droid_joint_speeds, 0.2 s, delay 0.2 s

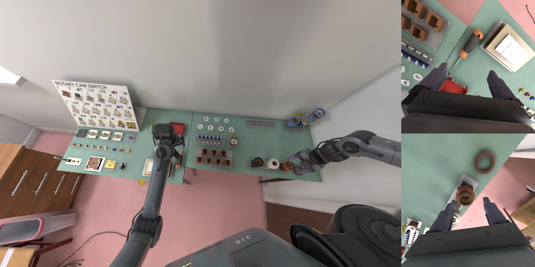R joints 51 108 -98 117 -46 1 -12, 162 -524 111, -4 15 -99, -96 -28 0, 68. L joints 15 -4 -29 96 11 -111 19, 461 46 126, 0 0 -100, 0 100 0, 94. Torso joints 592. Base. Camera 215 -19 820, 37 -13 -92, -33 -94 0

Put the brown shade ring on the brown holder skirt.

[-0.17, 0.10, 0.01, -0.03, 0.13, -0.18, -1.92, 0.27, 0.00, 0.00, 0.00, 0.00, 0.00, 0.00, 0.00, 0.00, 0.000, 0.000, 0.000, 0.00]
